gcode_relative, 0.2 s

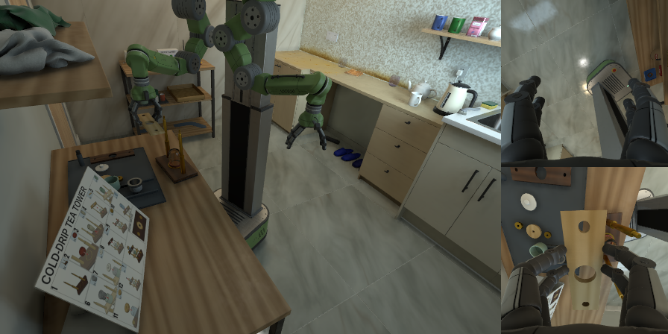R 410 -121 265, 1 -1 -100, -96 27 -2, 52, tips 18 -33 146, 18 34 146, -18 34 146, -18 -34 146. L 53 464 237, 0 0 -100, 67 -74 0, 126, tips 18 74 147, 18 -74 147, -18 -74 147, -18 74 147. Base. Camera 986 881 791, -66 -49 -57, -63 77 7

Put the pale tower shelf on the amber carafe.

T1 G91 G1 X-31.4 Y17.6 Z14.3 A0.1 B0.0 C1.2 S36.8
